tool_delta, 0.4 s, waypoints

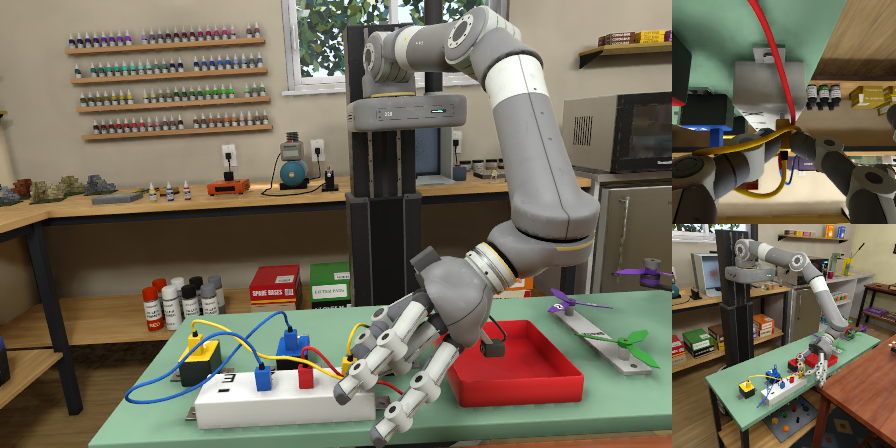R 16 281 452, -82 56 -4, 2 -5 -100, 6, tips 0 -15 174, 30 94 177, 0 14 177, -30 94 176. Base. Camera 354, -1 23 97, 100 6 0

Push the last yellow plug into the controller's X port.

R508498510500501500494t500523489i500499500m500464479r500500500 B500500500
